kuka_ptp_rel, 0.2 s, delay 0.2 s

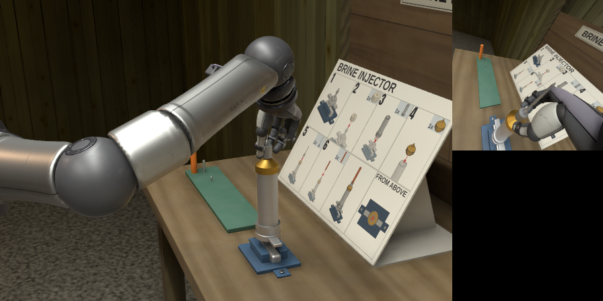R joints 145 81 52 94 -63 -71 -1, 471 -316 204, -11 27 -96, 95 31 -2, 26, tips 12 20 104, 20 58 105, 5 59 105, -8 34 55. Torso joints 688. Base. Camera -136 -1048 541, 55 77 -34, 80 -59 -4

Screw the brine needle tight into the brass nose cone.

PTP_REL {A1 -8.19, A2 -11.31, A3 1.29, A4 -15.71, A5 7.65, A6 -15.71, A7 -23.08}
GRIP(21.9)
SET_thumb({thumb_x 0.2, thumb_y 4.2, thumb_z 0.0})
SET_index({index_x 0.1, index_y -3.3, index_z 0.0})
SET_middle({middle_x 0.0, middle_y -3.1, middle_z 0.0})
